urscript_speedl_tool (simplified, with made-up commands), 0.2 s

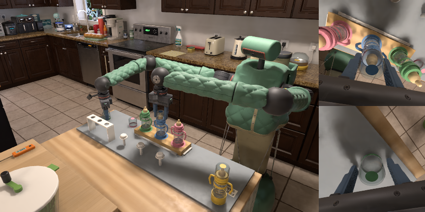R -342 686 1243, 0 100 -1, -35 0 94, 64. L 0 560 1003, 0 100 0, -87 0 50, 48. Base. Camera 721, -1 45 89, 100 1 0

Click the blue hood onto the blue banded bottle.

right: speedl(in_tool([-0.003, 0.001, -0.003, 0.00, 0.00, 0.00]), a=5)
right: rq_move(107)
left: speedl(in_tool([-0.002, -0.005, 0.026, 0.00, 0.00, 0.00]), a=5)
left: rq_move(167)
set_base([0.000, 0.000, 0.00])
